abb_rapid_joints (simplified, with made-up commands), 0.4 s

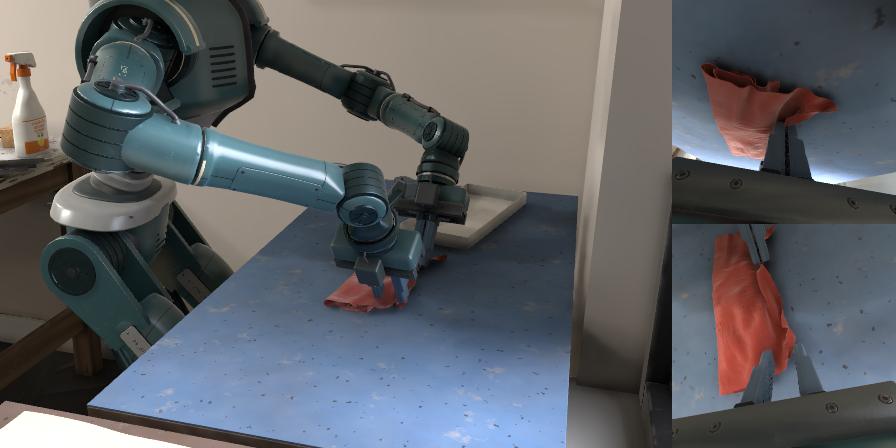R joints 64 77 -83 101 -67 53 -65, 430 -307 31, 15 55 -82, 97 -26 0, 24. L joints 67 2 -81 65 93 -62 -49, 464 -152 20, -14 -57 -81, 97 -24 -1, 2. Torso joints 317. Base. Camera 502 -1341 475, -13 94 -32, 99 15 1
T_ROB_R: MoveAbsJ [63.7,76.6,-83.3,100.8,-66.9,53.2,-65.0], v10, fine, tool0;
T_ROB_R: g_MoveTo 24.0;
T_ROB_L: MoveAbsJ [66.7,2.3,-81.2,65.2,92.5,-61.5,-49.2], v10, fine, tool0;
T_ROB_L: g_MoveTo 1.8;
Set_torso [317.2];
Set_base [0.0,0.0,0.0];

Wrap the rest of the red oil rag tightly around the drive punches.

T_ROB_R: MoveAbsJ [64.9,79.0,-81.7,109.9,-68.3,51.6,-57.8], v150, fine, tool0;
T_ROB_R: g_MoveTo 77.5;
T_ROB_L: g_MoveTo 0.0;
Set_base [-0.2,0.0,0.0];
